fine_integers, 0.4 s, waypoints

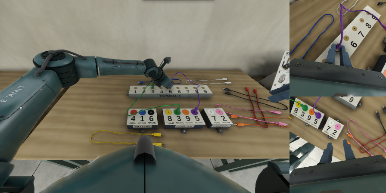R 325 -415 215, 26 24 -93, 67 -74 0, 30. L 558 -145 71, 37 -59 -72, -86 -51 -2, 14. Base. Head 0 46. Camera 109 0 430, 70 0 -72, 0 -100 0
32508,-41482,21455,-27680,-10595,-5120,2952,55828,-14513,7067,22677,-13106,9382,1352,0,0,0,-1,7980

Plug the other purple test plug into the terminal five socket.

32557,-41509,21411,-27677,-10589,-5110,2952,55821,-14599,6107,22702,-13107,9346,0,6,-14,-1,22,7969
